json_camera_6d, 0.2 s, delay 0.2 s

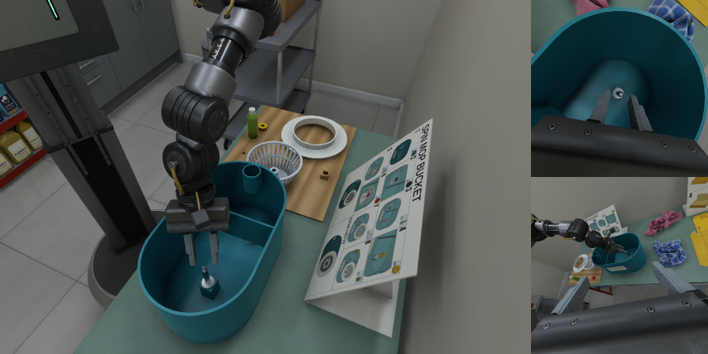R -466 -27 357, 83 34 44, -15 90 -42, 110. L -122 159 611, 3 93 38, -100 4 -4, 32. Base. Camera 705, 0 -68 -74
{"right": {"position": [-0.466, -0.027, 0.357], "rotation": [0.534, -0.282, -0.797, -0.149, 0.896, -0.417], "gripper": 0.110}, "left": {"position": [-0.122, 0.159, 0.611], "rotation": [0.052, 0.377, -0.925, -0.998, 0.043, -0.038], "gripper": 0.032}, "base": [0.000, 0.000, 0.000]}

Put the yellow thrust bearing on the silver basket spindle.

{"right": {"position": [-0.466, -0.027, 0.357], "rotation": [0.534, -0.283, -0.797, -0.149, 0.896, -0.418], "gripper": 0.110}, "left": {"position": [-0.098, 0.063, 0.601], "rotation": [0.048, 0.397, -0.916, -0.999, 0.042, -0.034], "gripper": 0.055}, "base": [0.000, 0.000, 0.000]}
